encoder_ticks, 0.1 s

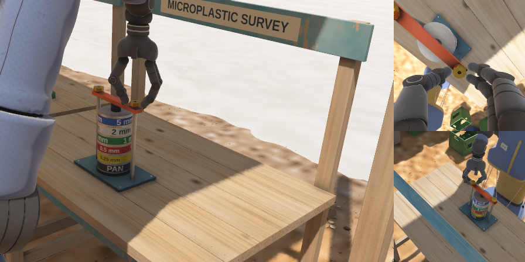R joints 160 -2 -146 107 -17 55 -107, 658 59 263, 0 -1 -100, 59 -81 0, 34, tips 0 -29 177, 15 28 178, -15 27 178. Torso joints 467. Base. Camera -196 -837 652, 74 58 -36, 64 -76 9
3874,2023,389,3265,1858,2669,834,34,0,-29,177,15,28,178,-15,27,178,467,0,0,2048

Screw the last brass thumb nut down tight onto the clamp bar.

3872,2029,390,3267,1858,2666,578,27,0,-24,177,15,23,178,-15,21,178,467,0,0,2048
